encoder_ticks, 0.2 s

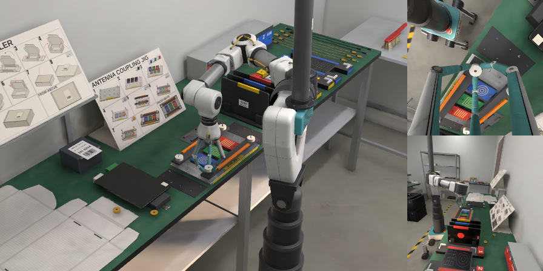R joints 88 46 -98 129 -99 84 -86, 332 -108 51, 0 0 -100, 98 -18 0, 26, tips 0 -17 199, 17 10 200, -18 11 199. Torso joints 337. Base. Camera -357 1533 1368, 33 -77 -55, -92 -39 0
3053,2574,937,3515,916,3002,1067,26,0,-17,199,17,10,200,-18,11,199,337,0,0,2048

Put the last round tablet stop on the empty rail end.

3045,2575,932,3513,906,2996,1065,11,0,-10,197,9,5,197,-9,6,196,337,0,0,2048
